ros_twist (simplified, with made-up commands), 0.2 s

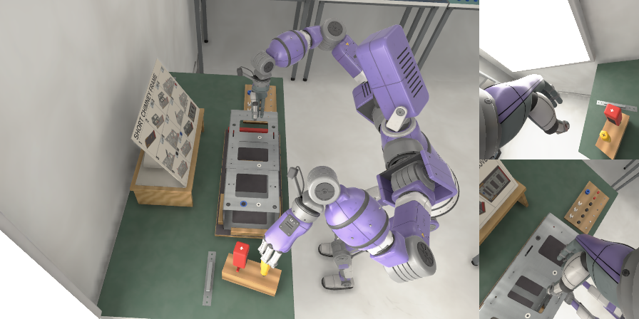R 551 -171 244, 0 67 -74, -1 -74 -67, 48, tips 15 10 126, 19 86 128, 5 62 117, -12 65 118. L 498 443 392, 0 0 -100, -71 -70 0, 40, tips 15 -19 124, 21 -75 125, 4 -74 126, -13 -75 121. Base. Camera 594 815 1211, 1 -62 -78, -100 -4 3

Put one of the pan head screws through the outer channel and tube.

right_twist: {linear: {x: 0.000, y: 0.000, z: 0.000}, angular: {x: 0.00, y: 0.00, z: 0.00}}
right_gripper: {position: 0.069}
right_thumb: {thumb_x: 0.005, thumb_y: -0.061, thumb_z: -0.015}
right_index: {index_x: -0.009, index_y: 0.048, index_z: -0.015}
right_middle: {middle_x: 0.004, middle_y: -0.034, middle_z: -0.121}
right_ring: {ring_x: 0.006, ring_y: -0.047, ring_z: -0.165}
left_twist: {linear: {x: 0.000, y: 0.000, z: 0.000}, angular: {x: 0.00, y: 0.00, z: 0.00}}
left_gripper: {position: 0.040}
left_thumb: {thumb_x: 0.000, thumb_y: 0.000, thumb_z: 0.000}
left_index: {index_x: 0.000, index_y: 0.000, index_z: 0.000}
left_middle: {middle_x: 0.000, middle_y: 0.000, middle_z: 0.000}
left_ring: {ring_x: 0.000, ring_y: 0.000, ring_z: 0.000}
cmd_vel: {linear: {x: 0.000, y: 0.000}, angular: {z: 0.00}}
